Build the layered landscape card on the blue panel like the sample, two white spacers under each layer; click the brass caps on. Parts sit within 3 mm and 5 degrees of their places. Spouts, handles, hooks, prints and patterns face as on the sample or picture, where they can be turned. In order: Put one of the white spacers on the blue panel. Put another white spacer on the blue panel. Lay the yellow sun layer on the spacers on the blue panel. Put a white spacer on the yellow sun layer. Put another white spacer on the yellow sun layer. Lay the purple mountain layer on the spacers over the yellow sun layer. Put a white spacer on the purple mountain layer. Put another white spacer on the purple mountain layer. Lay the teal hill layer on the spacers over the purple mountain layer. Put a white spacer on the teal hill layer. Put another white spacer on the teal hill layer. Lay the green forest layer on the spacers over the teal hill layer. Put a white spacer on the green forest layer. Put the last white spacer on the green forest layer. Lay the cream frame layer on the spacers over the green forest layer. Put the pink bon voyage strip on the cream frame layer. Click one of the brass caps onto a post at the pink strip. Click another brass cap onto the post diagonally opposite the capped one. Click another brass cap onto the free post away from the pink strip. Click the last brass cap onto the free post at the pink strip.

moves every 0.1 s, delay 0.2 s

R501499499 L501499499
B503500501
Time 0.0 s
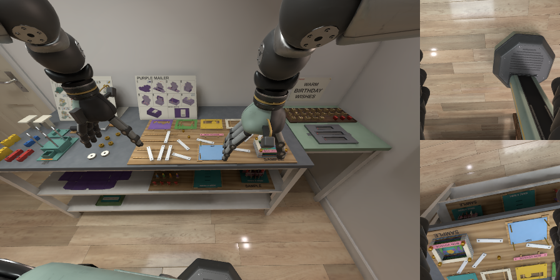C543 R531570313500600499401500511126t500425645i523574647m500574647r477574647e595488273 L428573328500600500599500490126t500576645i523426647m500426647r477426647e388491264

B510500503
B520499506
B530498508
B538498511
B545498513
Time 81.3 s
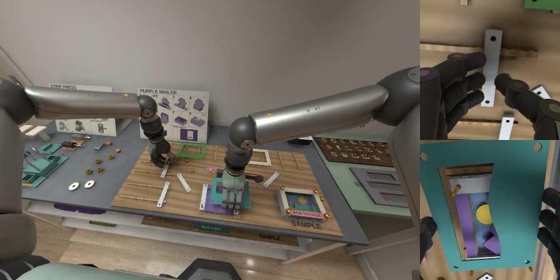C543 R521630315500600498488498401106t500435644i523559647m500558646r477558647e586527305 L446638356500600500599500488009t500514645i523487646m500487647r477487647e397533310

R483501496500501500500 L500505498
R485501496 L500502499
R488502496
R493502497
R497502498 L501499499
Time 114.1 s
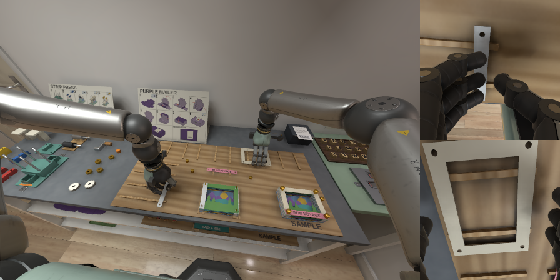C543 R563637373500600498488498401122t500429645i523569647m500569647r477569647e588542308 L453635322500600500599500489009t500514644i523487647m500487646r477487646e392528304

L500501499
hold
hold
L501505497
L501511495500501499500
L501510495
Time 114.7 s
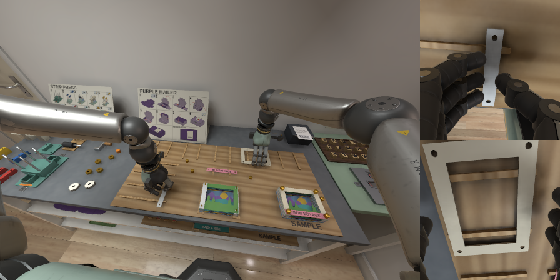C543 R563637373500600498488498401122t500429645i523569647m500569647r477569647e588542308 L451637322500600500599500489010t500515645i523487647m500487647r477487646e389531303

L501505498e499509502
Le500510502
L500501499
hold
hold
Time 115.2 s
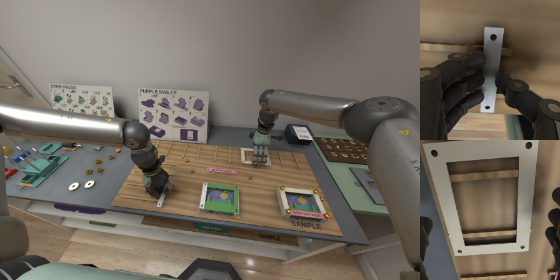C543 R563637373500600498488498401122t500429645i523569647m500569647r477569647e588542308 L451641321500600500599500488010t500515645i523487647m500487647r477487646e387535303

hold
L501500499t500496500i500505500m500504500r500503501
Lt500494500i500506500m500505500r500504501
Li500506499m500506500r500505500
Lt500494500i500506500m500506500r500506500
Lt500499499i500502499m500501499r500502499
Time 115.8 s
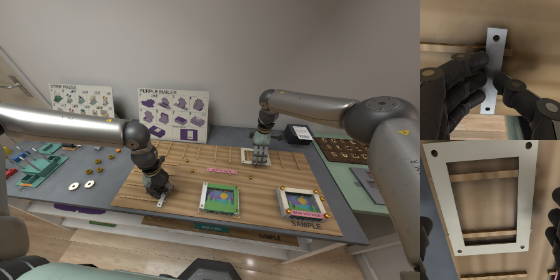C543 R563636373500600498488498401122t500429645i523569647m500569647r477569647e588542308 L451642321500600500599500488004t500511645i523491647m500490647r477490647e388536303

Lt500496498i500502499m500501499r500502499
Lt500492496i500504498m500503498r500503498
Lt500491496r500504498
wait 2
L500499499
L501496499
L504491499
L509487498
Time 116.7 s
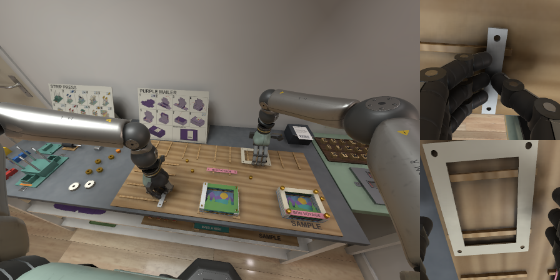C543 R563637373500600498488498401122t500429645i523569647m500569647r477569647e588542308 L451641321500600500599500488000t500510645i523493647m500492646r477492647e387535303

L523485497
L537485496
L546486496500500501500
L549486496
L550486495
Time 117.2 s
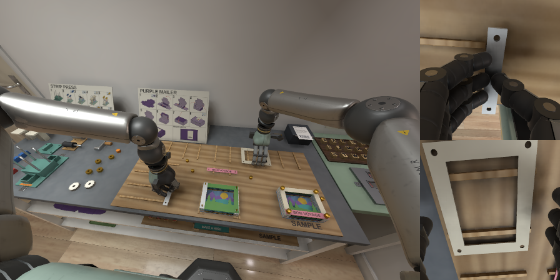C543 R563636373500600498488498401122t500429645i523569647m500569647r477569647e588542308 L463634320500600500599500488000t500510645i523493647m500492646r477492647e400530311

L549486495
L549486495500499500500
L549487495e549491510
L549487496
L550486496
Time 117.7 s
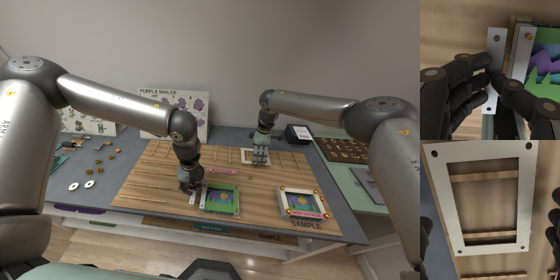C543 R563637373500600498488498401122t500429645i523569647m500569647r477569647e588542308 L488628318500600500599500488000t500510645i523493647m500492646r477492647e421526319

L548489495
L546494495
L537501496
L527508498
L515513499
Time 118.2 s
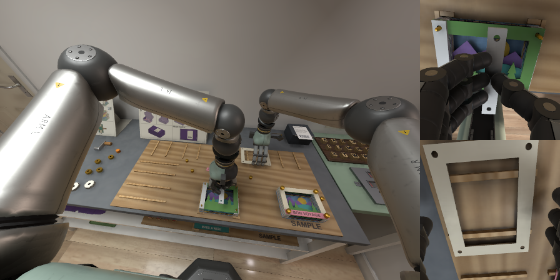C543 R563636373500600498488498401122t500429645i523569647m500569647r477569647e587541308 L517622316500600500599500488000t500510645i523493647m500492646r477492647e450524321

L505515499
L500510499
L499503499
hold
hold
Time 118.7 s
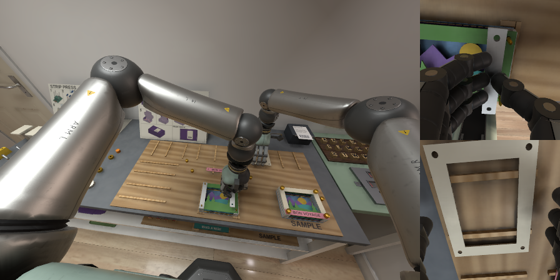C543 R563636373500600498488498401122t500429645i523569647m500569647r477569647e587541308 L523628316500600500599500489000t500510645i523493647m500492646r477492647e455527321

hold
hold
L498499499
hold
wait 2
R499504499 L504501496
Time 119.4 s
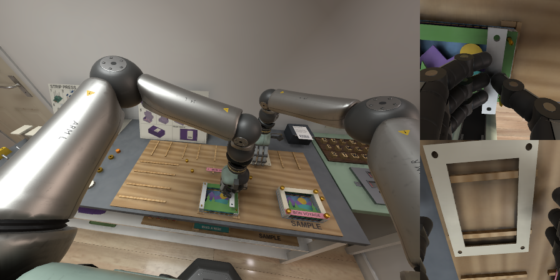C543 R563636373500600498488498401122t500429645i523569647m500569647r477569647e587541308 L523628316500600500599500489000t500510645i523493647m500492646r477492647e455527321

R500509500 L508502493
R500510499 L509503493
R500509498 L507503494
R499507498 L504502496
R499505499 L501502498
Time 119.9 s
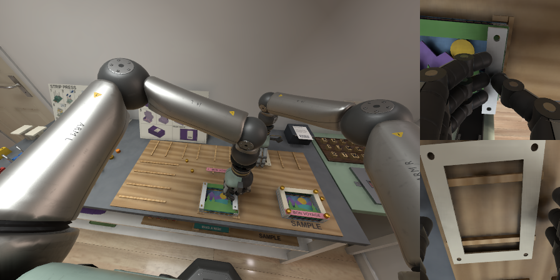C543 R563640373500600498488498401122t500429645i523569647m500569647r477569647e587543308 L526629314500600500599500488000t500510645i523493647m500492646r477492647e458528321

R499503499 L499504499
R499501499 L499507499
R499500499 L499508499
Rt500501500 L499508499
L500506499
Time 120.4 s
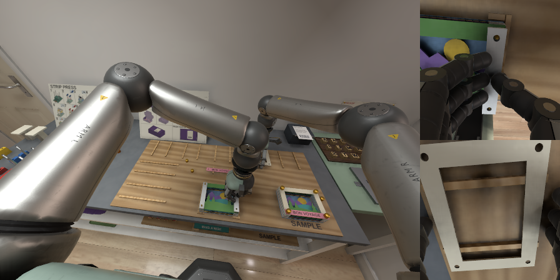C543 R563643373500600498488498401123t500429645i523569647m500569647r477569647e587545309 L527633313500600500599500489000t500510645i523492647m500492646r477492647e460531322

L500503499
Rt500501500 L499501499
hold
hold
Rt500502500
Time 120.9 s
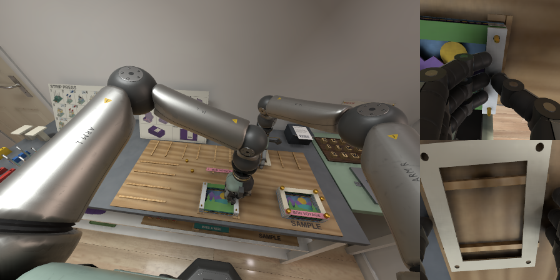C543 R563643373500600498488498401122t500429645i523569647m500569647r477569647e587545309 L527635313500600500599500488000t500510645i523492647m500492646r477492647e460532322

hold
R499499498
hold
R499499498
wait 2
Rt500505501i500497500m500497500r500497500 Lt500493496i500504498r500503498
Ri500496500m500495500r500496500 Lt500498498i500499499m500498499r500499499
Ri500496500r500496500 Lt500505499i500493499m500494500r500494500
Rt500504500i500496499m500496499r500496499 Lt500507500i500492500m500492500r500492500
Rt500504500i500496500m500496500r500496500 Lt500508501r500493501
Rt500504500i500496500m500495500r500496500 Lt500505501
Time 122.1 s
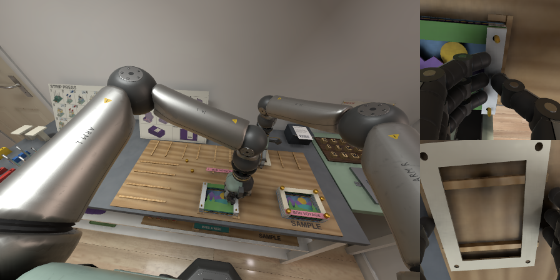C543 R563643373500600499488499401114t500432645i523565647m500564647r477564647e587545309 L527635313500600500599500489005t500511644i523489646m500489646r477489646e460532322

Rt500504500i500495500m500495500r500495500
Rt500505500m500495500 Lt500501500
Rt500500501i500496500m500501500r500495500
Rt500502501i500499500m500499500r500499500
Rt500507502m500497501r500498501
Rt500510502i500498501m500495501r500497501
Ri500497501
Ri500495500m500495500r500495500
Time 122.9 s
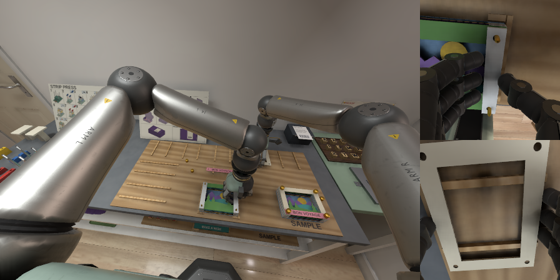C543 R563643373500600499488499401107t500435645i523559647m500559647r477559647e587545309 L527635313500600500599500489016t500518645i523484647m500484646r477484647e460532322

Ri500495500
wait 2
L497493502500497500500t500498500i500502500m500501500r500502500
R499498498 L493487506500492500500t500499500i500501500m500500501r500501500
R498490497 L485487513500484500500t500495498i500502499m500502499r500503499e483492501
R496482495 L478489519500476500500t500498500i500502500m500502500r500502500
R490476486 L475491522500473500500t500498500i500501500
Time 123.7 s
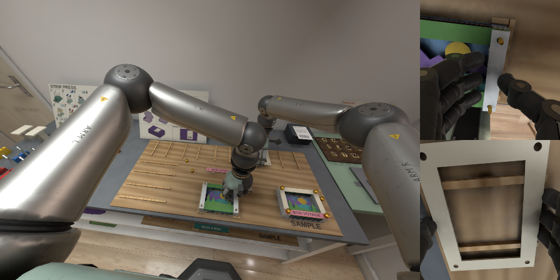C543 R562642372500600498488498401106t500434645i523558646m500558646r477558646e587544308 L525632315500600500600500497015t500517645i523485647m500484647r477485647e456530322

R483476475e510482494 L474493523500472500500t500496499i500502500m500502500r500502500e477491499
R477480468e509478492 L475493523500473500500t500501500i500499500m500499500r500501500e479489498
R473486461e508482493 L475492523500473501500t500501501i500500501m500501500
R471491459 L475493522500472501500i500500501
R471493460 L475494523500472500500
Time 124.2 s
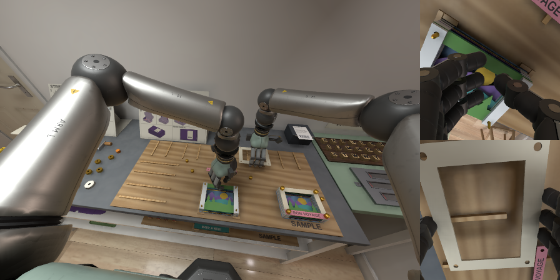C543 R554632361500600499488499401106t500434645i523558646m500558646r477558646e594534304 L512628328500600500588500547010t500514644i523487646m500486646r477487647e442527322

R470493459e499487497 L475494524500472500500i500500499e481496497
R471492459e496484497 L475493523500473500500i500500499e485490495
R471491459e495491499 L476492522501473500500e485495497
R471493459e494496501 L476493523501473500500e484501498
R471494460 L476494523500473500500
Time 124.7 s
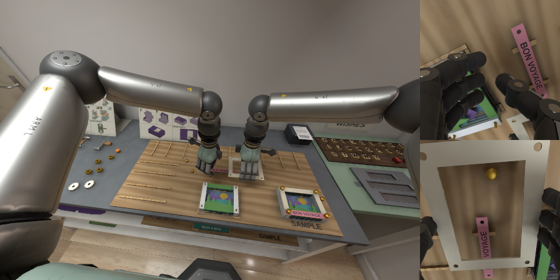C543 R539628338500600498488498401106t500434645i523558646m500558646r477558646e595528302 L498624341500600500552500586010t500515645i523487646m500487646r477487647e431524320

R471495461500500501500 L477494522500474500500
R475499466 L482498516500483500500
R481504472 L489502509500493500500
R489509482 L496502504500498501500
R495512491
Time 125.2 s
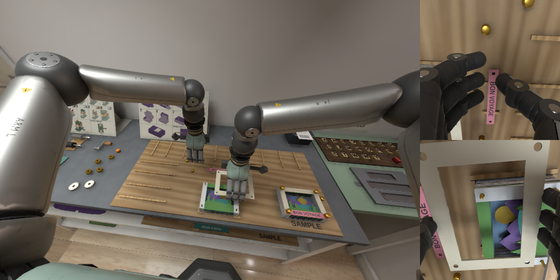C543 R525626319500600498488498401106t500434645i523558646m500558646r477558646e591527304 L487622352500600500513500599010t500515645i523487646m500487646r477487647e424526319

R499508496 L501499499
hold
R500499499
hold
hold
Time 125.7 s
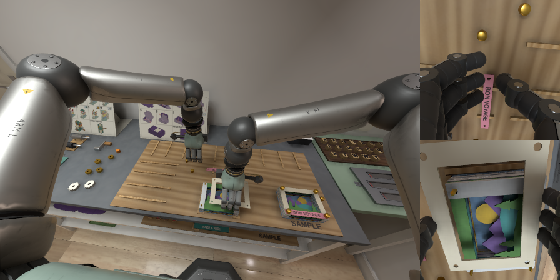C543 R522630314500600498488498401106t500434645i523558646m500558646r477558646e588530306 L486623354500600500512500599010t500515645i523487646m500487646r477487647e424526320

hold
L501499499
R501499500 L502499499
hold
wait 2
R494501498
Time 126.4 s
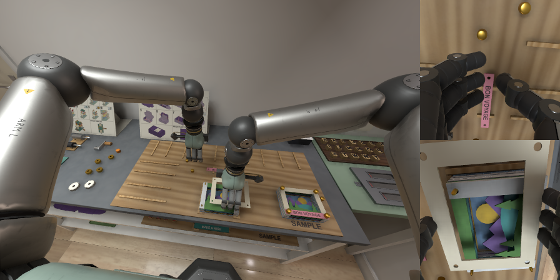C543 R522630315500600498488498401106t500434645i523558646m500558646r477558646e588530306 L486622354500600500512500599010t500515645i523487646m500487646r477487647e425526320

R488502496
R484502495501500499500
R483501495
R485501495
R488502496e487499503
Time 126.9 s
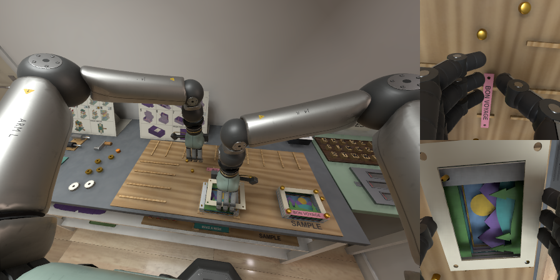C543 R516631313501600499488499401106t500434645i523558646m500558646r477558646e581531308 L486623354500600500512500599010t500515645i523487646m500487646r477487647e425526320

R492502497e491499502
R496502498
R499504499
R501506499501500500500
R501506499
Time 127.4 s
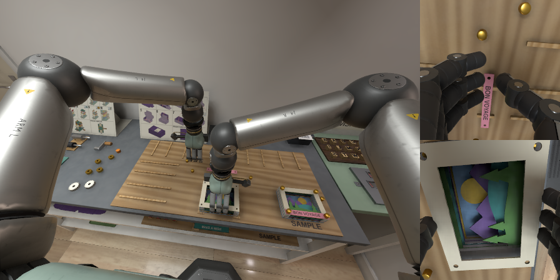C543 R512633312501600499488499401106t500434645i523558646m500558646r477558646e577531309 L486623354500600500512500599010t500515645i523487646m500487646r477487647e425526320

R500504499
R500502499
R500502499
hold
hold
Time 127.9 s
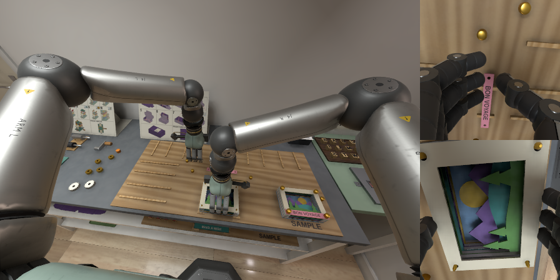C543 R512636313501600499488500401106t500434645i523558646m500558646r477558646e577533309 L486623354500600500512500599010t500515645i523487646m500487646r477487647e425526320

hold
Rt500504501i500498501m500498501r500498501
Rt500501500i500500501m500500501r500500501
Rt500499500i500501500m500501500r500501500
Rt500499500
Rt500499500i500501499m500501499r500501499
Rt500499500i500501500m500501500
Rt500495500i500505500m500505500r500505500
Ri500508500m500508500r500508500
Rt500498500i500506500
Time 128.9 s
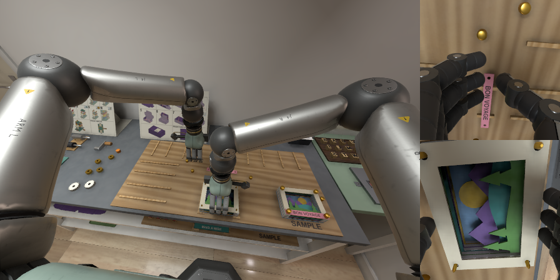C543 R512636313501600499488500401113t500431644i523561646m500561646r477561646e577533309 L486623354500600500512500599010t500515645i523487646m500487646r477487647e425526320

Rt500501500
Rt500502500
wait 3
R501495499
R501488499
R500487499
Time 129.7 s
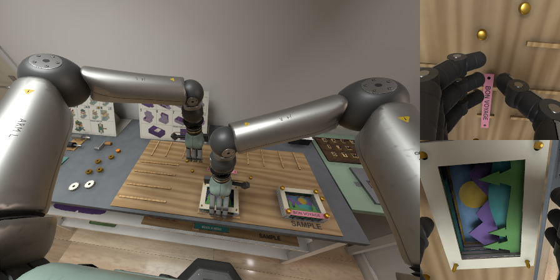C543 R512635312501600499488500401120t500430644i523568646m500568646r477568646e577533309 L486623354500600500512500599010t500515645i523487646m500487646r477487647e425526320

R500492499
hold
hold
hold
Ri500502500r500502500
Rt500498501i500509498m500502501r500511498
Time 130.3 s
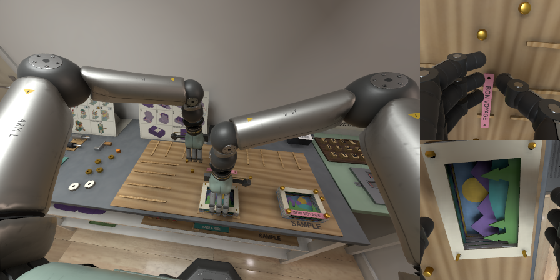C543 R512632313501600499488500401120t500430644i523568646m500568646r477568646e577531309 L486623354500600500512500599010t500515645i523487646m500487646r477487647e425526320

Rt500496501i500523491m500504501r500519493
Rt500495500i500524489m500505500r500527487
Rt500496500i500523487r500520489
Ri500515490m500502500r500512492
Rr500508494
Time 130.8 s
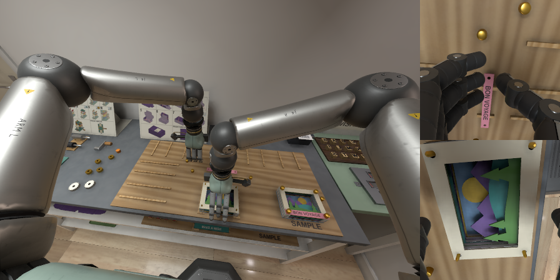C543 R512632313501600499488500401126t500425645i523594636m500573646r477595635e577531309 L486623354500600500512500599010t500515645i523487646m500487646r477487647e425526320

Ri500503497
Ri500501499
R502495499t500504500m500496500 L502500499
R505488499t500507500m500493500e505489496 L506501498
R516484499t500510500m500490500e512478490 L517507497
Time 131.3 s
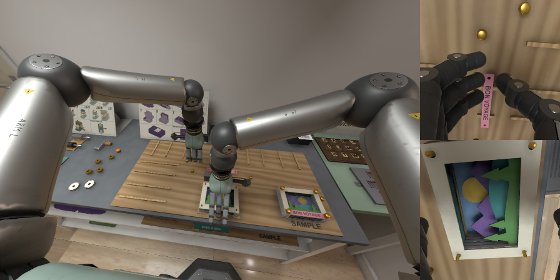C543 R512631312501600499488500401126t500424645i523602630m500574647r477603629e577531309 L486623354500600500512500599010t500515645i523487646m500487646r477487647e425526320

R532486500500499500500t500510500m500490500e527480486 L531517495
R545491501500498500500t500509500m500490500e540489483 L540524494
R552497501500497500500t500508500m500490500e545496481 L542526495
R555499501500496500500t500506500m500489500e547499478 L534523495
R554500500500495499500t500506499m500489499 L521516496
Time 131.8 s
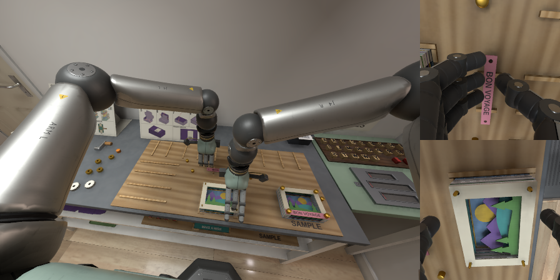C543 R530625313501600500491500400101t500439646i523603629m500557647r477602630e594522300 L503633352499600500512501599010t500515645i523487646m500487646r477487647e440533324

R552500500500495499500t500507499m500489500 L509509498
R552499500500495499500t500507499m500489500 L502504499
R552499500500495499500t500508499m500489500
R553500500500494499500t500508500m500488500e535504467
R552500500500494499500t500509500m500488500e531504467
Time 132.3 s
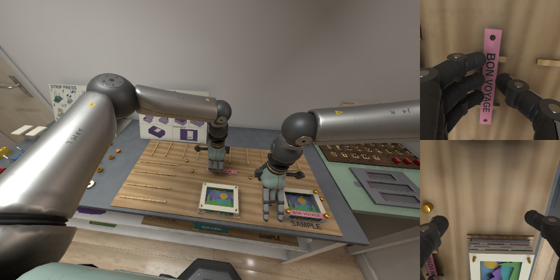C543 R559626314500600500500500400075t500448645i523603629m500541647r477602630e618524285 L509638351500600500512500599010t500515645i523487646m500487646r477487647e446536325

R552499500500495499500t500509500m500488500e528507467
R552499500500495499500t500509500m500488500e526509467
R553500500500495499500t500509500m500495500e523511468
R552500500500496499500t500510500m500495500e520513470
R551499499499497499500t500511500m500497500e517514473
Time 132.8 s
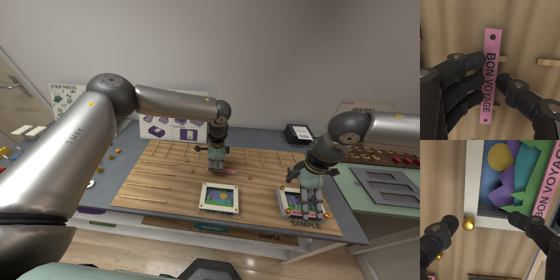C543 R588626314500600500511500401047t500460645i523603629m500524647r477602630e634529265 L509638351500600500512500599010t500515645i523487646m500487646r477487647e445536325

R550500500t500512500m500497500e513513477
R547504500500498499500t500512500e510511481
R540509499t500502499i500499501m500494498r500499500e507509486
R530513499t500501500i500500499m500499500r500500499
R518515500t500502500i500500499m500501500
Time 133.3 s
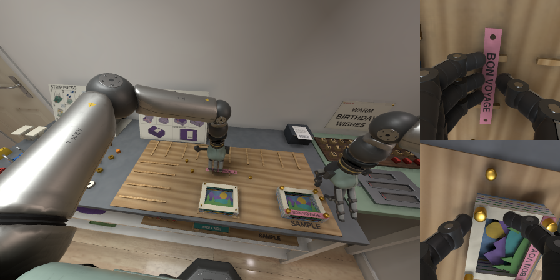C543 R614629315500600500515500401029t500474645i523602629m500520646r477602630e642536252 L508638351500600500512500599010t500515645i523487646m500487646r477487647e445536325

R508517500t500502500i500501500m500499500
R502513499t500505499i500499502m500493498r500502498
Rt500502500i500501500m500501500r500504496
Rm500500501
Rt500501500m500505501r500504496
